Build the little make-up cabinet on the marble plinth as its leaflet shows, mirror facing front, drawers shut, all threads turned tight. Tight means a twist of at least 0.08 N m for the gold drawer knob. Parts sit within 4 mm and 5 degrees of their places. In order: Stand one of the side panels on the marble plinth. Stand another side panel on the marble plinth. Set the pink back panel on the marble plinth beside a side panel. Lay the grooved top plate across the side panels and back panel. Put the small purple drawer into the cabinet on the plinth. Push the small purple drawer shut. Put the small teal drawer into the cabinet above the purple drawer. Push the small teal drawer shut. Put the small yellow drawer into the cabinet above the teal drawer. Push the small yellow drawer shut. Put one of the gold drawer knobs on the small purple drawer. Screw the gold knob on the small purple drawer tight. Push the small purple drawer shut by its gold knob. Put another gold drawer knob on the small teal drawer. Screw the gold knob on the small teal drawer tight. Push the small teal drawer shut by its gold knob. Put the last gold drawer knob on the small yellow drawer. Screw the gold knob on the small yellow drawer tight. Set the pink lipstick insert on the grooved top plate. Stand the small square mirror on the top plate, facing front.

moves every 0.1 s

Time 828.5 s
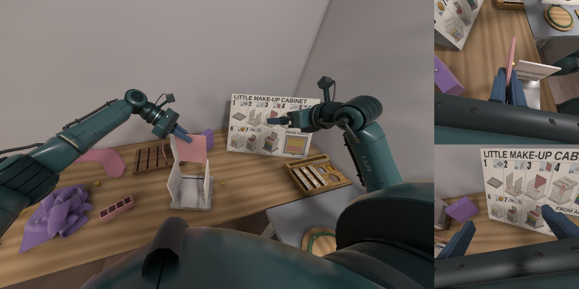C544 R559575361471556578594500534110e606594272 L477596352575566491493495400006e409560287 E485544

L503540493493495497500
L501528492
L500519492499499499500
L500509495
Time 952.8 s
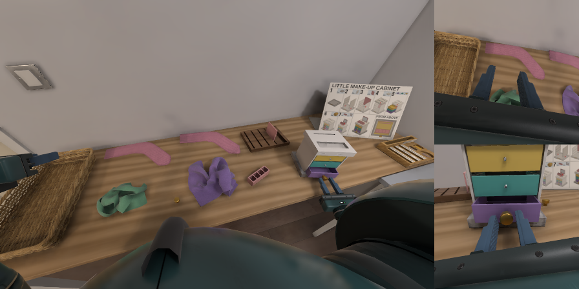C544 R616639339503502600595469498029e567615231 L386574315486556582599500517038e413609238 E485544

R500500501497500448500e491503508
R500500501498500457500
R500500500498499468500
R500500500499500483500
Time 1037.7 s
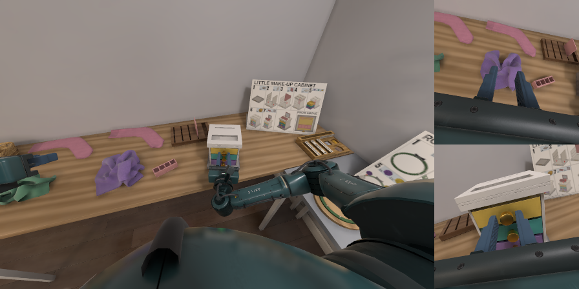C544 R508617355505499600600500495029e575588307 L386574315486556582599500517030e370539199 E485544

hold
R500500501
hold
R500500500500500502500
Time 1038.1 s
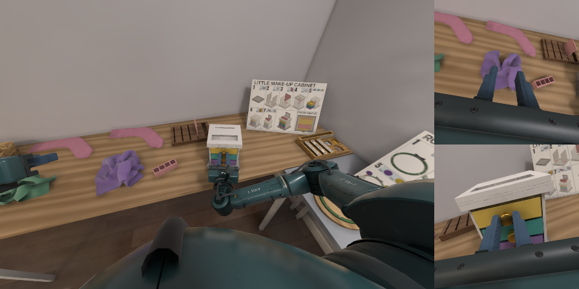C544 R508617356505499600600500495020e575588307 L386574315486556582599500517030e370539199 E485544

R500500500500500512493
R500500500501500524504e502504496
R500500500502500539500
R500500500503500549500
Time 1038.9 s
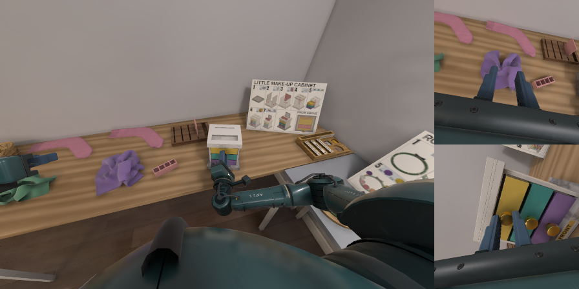C544 R508617356505499600541591499020e578596299 L386574315486556582599500517030e370539199 E485544

R500500500503500555500
R500500500503501555500
R500500500503500556500e501509487
R500500500503500555500
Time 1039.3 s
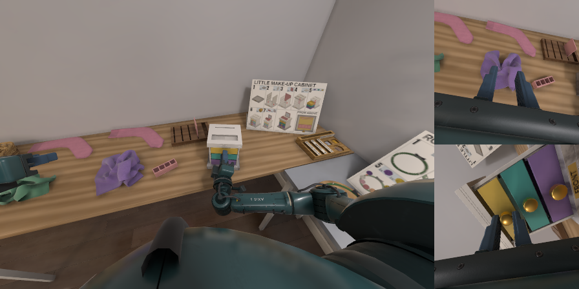C544 R508617356505499600462592503020e578600294 L386574315486556582599500517030e370539199 E485544

R500500500503500556500
R500500499503500556500e500508487
R500500499503500555500
R500500500503500555500
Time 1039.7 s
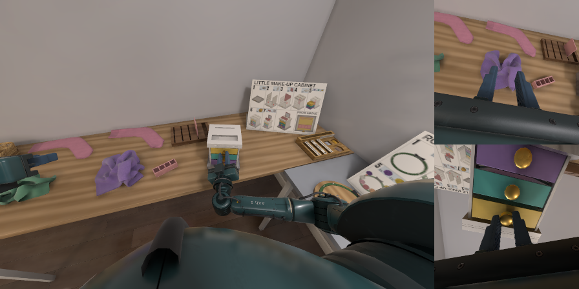C544 R508617356506499600406535506020e578604288 L386574315486556582599500517030e370539199 E485544

R500500500503500555500e499507488
R500500500503500555500
R500500500503500556500
R500500500504500554500e498507488
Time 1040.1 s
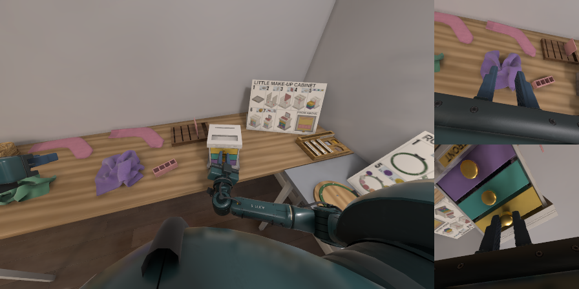C544 R508617356506500600411455505020e577607282 L386575315486556582599500517030e370539199 E485544

R501500500503500544500
R500500500502500533510
R500500500501500518509
hold
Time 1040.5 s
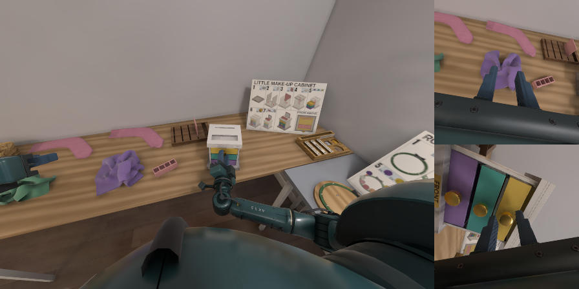C544 R508617356506499600443418503029e576609279 L386574315486556582599500517030e370539199 E485544

R501500500500500501500
R500500500500500498500
R500500500500500488500
R500500500499500476500e502496508
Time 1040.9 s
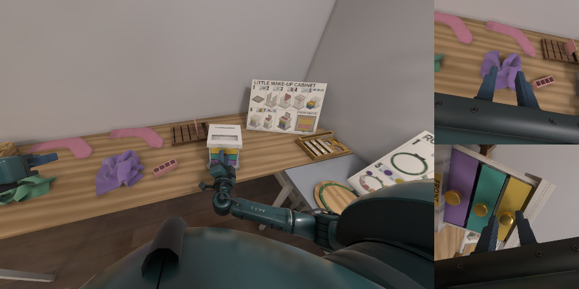C544 R508617356506499600438422503029e577609279 L386574315486556582599500517030e370539199 E485544

R500500500497500462500
R500500500497500450500
R500500500497500445500e502492513
R500500500497500445500
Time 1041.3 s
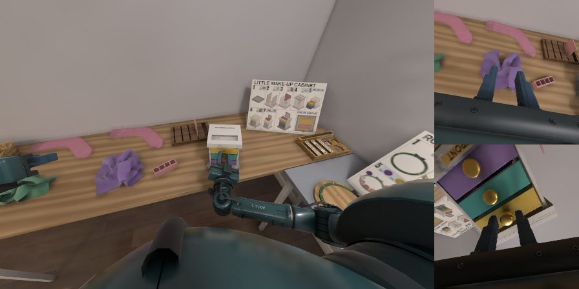C544 R508617356506499600403477505029e578606284 L386574315486556582599500517030e370539199 E485544

R500500500496500445500
R500501500496500445500e501492515
R499500500497500445500
R500500501497500444500
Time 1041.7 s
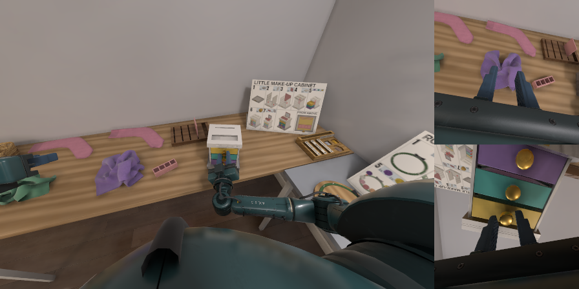C544 R508617356505499600417555505029e578603290 L386574315486556582599500517030e370539199 E485544

R500500500497500444500e500490514
R500500500497500444500
R500500500497500445500
R500500500497500445500e499490514
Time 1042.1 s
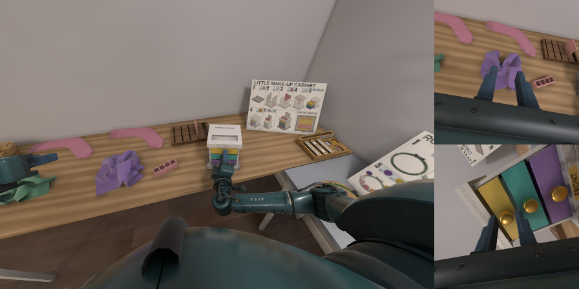C544 R508617356505499600484599502029e578599295 L386574315486556582599500517030e370539199 E485544

R500500500497500445500
R500500500497500445500
R499500500497500444500e497488514
R499500500497500444500
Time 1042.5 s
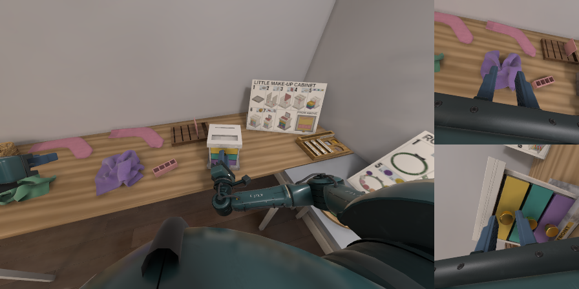C544 R508617356505499600561579498029e577594301 L386574315486556582599500517030e370539199 E485544

R500500500497500445500
R500501500497500447500e495487514
R500500500497500455500
R500500501498500467500
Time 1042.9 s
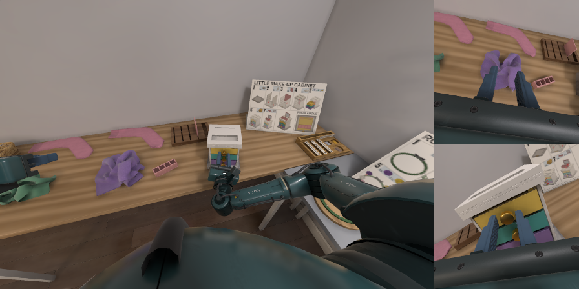C544 R508617356505499600599516496029e575589307 L386575315486556582599500517030e370539199 E485544

R500500500499500483500
hold
R500500500500500499500
R500500500500500500500
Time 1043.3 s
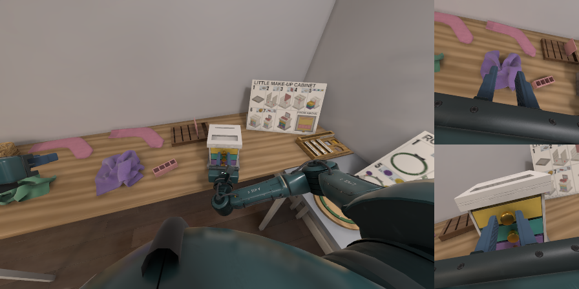C544 R508617356505499600600500495029e575588308 L386575315486556582599500517030e370539199 E485544

R500500500500500500481
hold
R500500501500500502500
R500500501500500512500
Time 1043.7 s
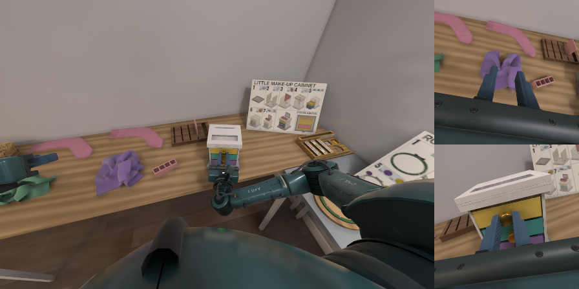C544 R508617356505499600600503495020e575588307 L386575315486556582599500517030e370539199 E485544

R500500501501500524500
R500500500502500538500
R501500501503501549500e504511489
R501500501503501554500
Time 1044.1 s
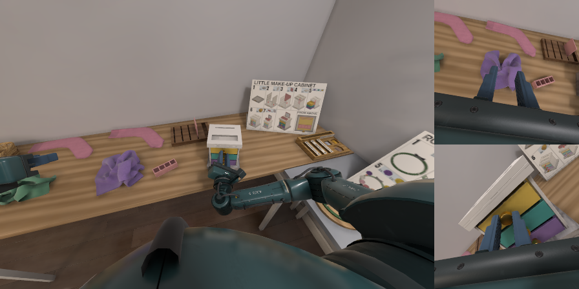C544 R508617356505499600580559497020e577592304 L386574315486556582599500517030e370539199 E485544

R500500501503500555500
R500500500503500554500e503510487
R501500500503500554500
R500500500502500555500
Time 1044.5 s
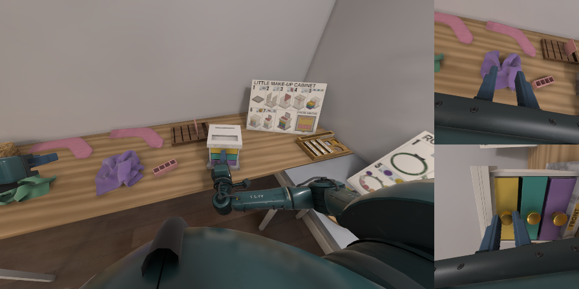C544 R508617356505499600513599501020e578597298 L386575315486556582599500517030e370539199 E485544

R500500500502500555500e501510488
R500500501502500555500
R500500501503500555500
R500500500503500555500e499509487
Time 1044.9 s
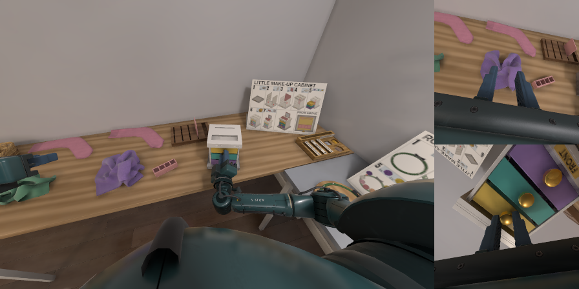C544 R508617357505499600437578504020e578601292 L386574315486556582599500517030e370539199 E485544

R500500500503500555500
R500500500503500555500e499508488
R500500500503500554500
R500500500503500549500
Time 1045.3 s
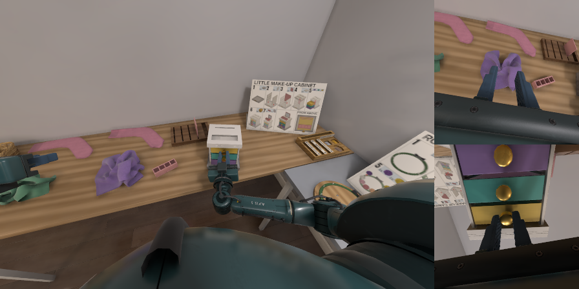C544 R508617357506499600401509506020e578605287 L386574315486556582599500517030e370539199 E485544

R500500500502500542500e499505492
R500500500502500535500
R500500500502500529500
R500501500501500526500
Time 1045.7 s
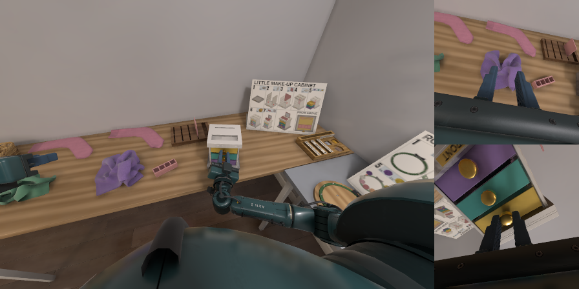C544 R508616357506499600408461505020e577607283 L386574315486556582599500517030e370539199 E485544

R500501500501500526500
R500501500501500526500e499502495
R501500500502500526500
R501500500502500526500
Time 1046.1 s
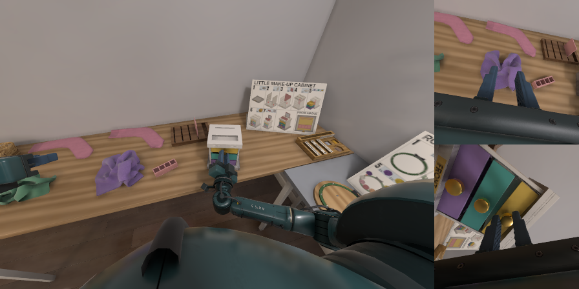C544 R508617357506499600428430503020e577608281 L386575315486556582599500517030e370539199 E485544

R500500500501500525500
R500500500500500516500
R501501500500500506500
hold
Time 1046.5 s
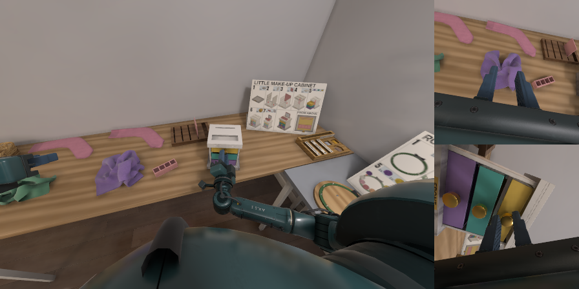C544 R508617357505499600443418502020e576609279 L386575315486556582599500517030e370539199 E485544

hold
R501500501500501500510
R501500501500501500509
R500500500
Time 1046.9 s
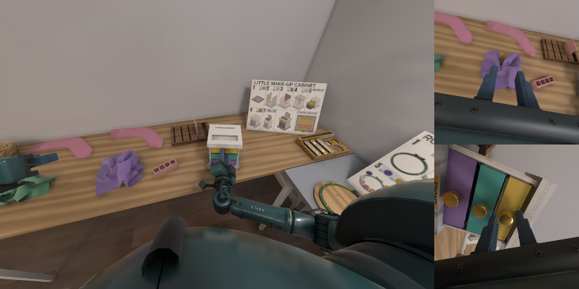C544 R508617357506499600443418503029e576609279 L386575315486556582599500517030e370539199 E485544

hold
R499500498 L501501500501500500503
R499500492 L505506497504501501500
R500499484500500501500e503501495 L511512494508503502507
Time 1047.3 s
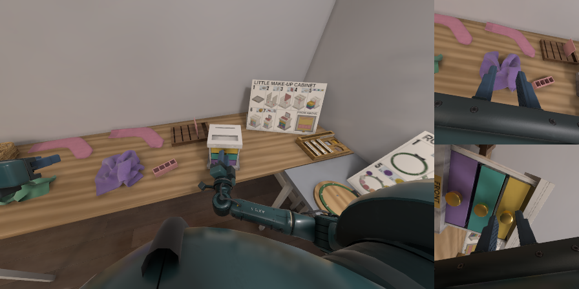C544 R508617354506499600443418503029e576609278 L387576314486553584599500516037e370539198 E485544

R505496477498503506500e503503491 L519514491512506503500
R511492476495508512500 L525515489513510503508
R520487486492513519500e498505489 L529514487513515502500e506505483
R527483499490517526500e492505490 L531514485511518502507e507508482
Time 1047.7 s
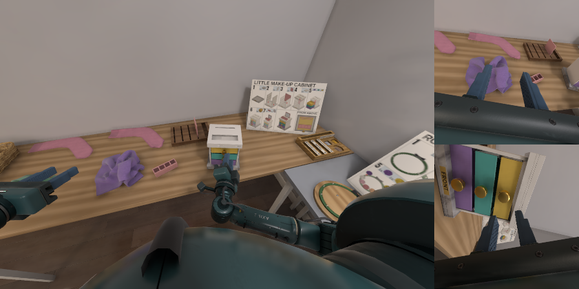C544 R514612347519511598463409517029e577611273 L398582309500536593600502499052e372540192 E485544

R531480506489519530500e488506492 L532513484508520503500
R531480506488519531500 L531514484504521503505
R529480506489517531500e478508489 L528516485500521503500
R527480506491515530500e470509484 L525520486496521503500
